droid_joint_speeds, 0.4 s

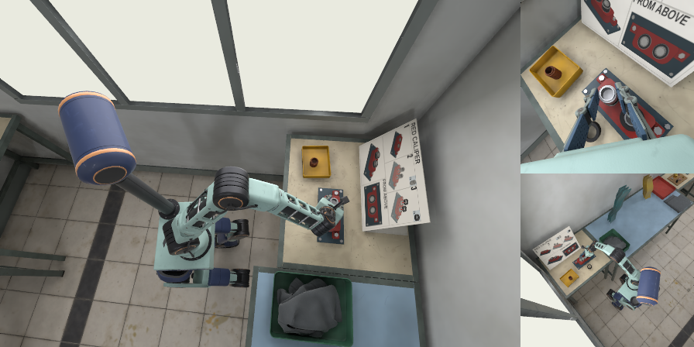R joints -21 34 -24 106 -106 -42 -106, 613 145 104, 37 47 -80, 77 -63 -2, 37. Torso joints 304. Camera 353 -155 1212, -4 37 -93, 100 -3 -5

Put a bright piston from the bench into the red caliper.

[0.02, 0.03, 0.02, 0.00, 0.04, 0.01, -0.05, 0.81, 0.000]
